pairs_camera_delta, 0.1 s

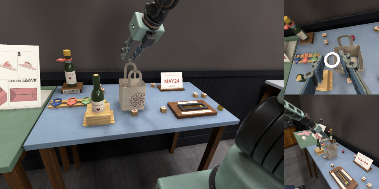R -51 -165 605, -43 34 84, 88 -7 48, 39. Camera 424, 8 -88 -46

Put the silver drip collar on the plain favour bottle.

position x=-45 y=+14 z=-27 rotation rx=+1.1 ry=-0.5 rz=-2.0 grip=-8
